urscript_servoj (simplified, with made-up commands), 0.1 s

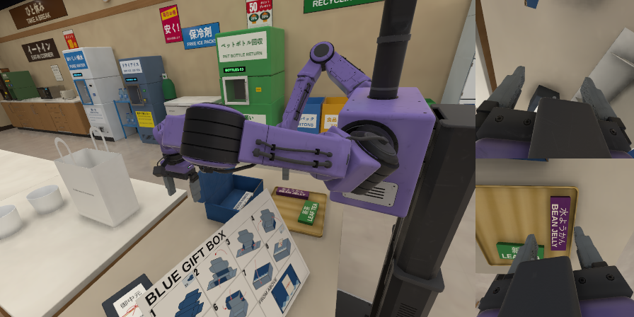R joints 135 24 26 130 -63 -42 66, 367 -161 126, 1 0 -100, 32 -95 0, 61. L joints 122 46 50 90 -41 -89 -26, 552 283 242, 0 0 -100, -100 -8 0, 94. Torso joints 813. Base. Camera 59 687 637, 50 -75 -43, -85 -52 -9
right: servoj([2.3491, 0.4103, 0.4572, 2.2628, -1.1026, -0.7286, 1.1507])
right: rq_move(89)
left: servoj([2.1276, 0.7994, 0.8651, 1.5674, -0.7170, -1.5618, -0.4472])
left: rq_move(1)
set_torso([0.813])
set_base([0.000, 0.000, 0.0000])

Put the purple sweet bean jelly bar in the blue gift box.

right: servoj([2.2627, 0.2781, 0.3356, 2.2764, -1.3592, -0.5083, 1.4739])
left: servoj([2.1254, 0.7980, 0.8655, 1.5630, -0.7158, -1.5623, -0.4501])
